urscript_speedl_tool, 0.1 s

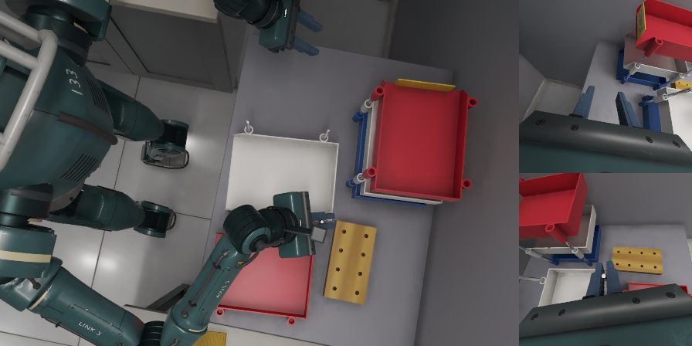R 129 909 23, 71 70 8, 10 0 -99, 7. L 106 899 380, 72 69 -11, -15 0 -99, 40. Base. Camera 1100, 0 99 13, 100 0 0

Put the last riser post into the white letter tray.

speedl(in_tool([-0.039, 0.000, 0.032, 0.03, -0.05, -0.03]), a=5) # right
rq_move(255) # right
speedl(in_tool([0.000, 0.000, 0.000, 0.00, 0.00, 0.00]), a=5) # left
rq_move(163) # left
set_base([0.000, 0.000, 0.00])
